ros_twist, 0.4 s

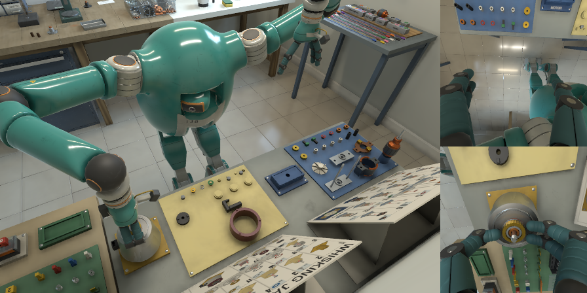R 485 -347 89, -1 0 -100, 100 -6 -1, 37, tips 0 -28 130, 12 27 130, -12 27 131. L 259 314 274, 0 0 -100, 0 -100 0, 126, tips 0 75 145, 12 -74 147, -12 -74 147. Base. Camera 849 -295 709, -61 32 -72, 46 89 1

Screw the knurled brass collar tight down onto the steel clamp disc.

right_twist: {linear: {x: 0.000, y: 0.000, z: 0.000}, angular: {x: 0.00, y: 0.00, z: 1.07}}
right_gripper: {position: 0.027}
right_thumb: {thumb_x: 0.000, thumb_y: 0.014, thumb_z: 0.001}
right_index: {index_x: 0.000, index_y: -0.013, index_z: 0.000}
right_middle: {middle_x: 0.000, middle_y: -0.012, middle_z: 0.000}
left_twist: {linear: {x: 0.000, y: 0.000, z: 0.000}, angular: {x: 0.00, y: 0.00, z: 0.00}}
left_gripper: {position: 0.126}
left_thumb: {thumb_x: 0.000, thumb_y: 0.000, thumb_z: 0.000}
left_index: {index_x: 0.000, index_y: 0.000, index_z: 0.000}
left_middle: {middle_x: 0.000, middle_y: 0.000, middle_z: 0.000}
cmd_vel: {linear: {x: 0.000, y: 0.000}, angular: {z: 0.000}}
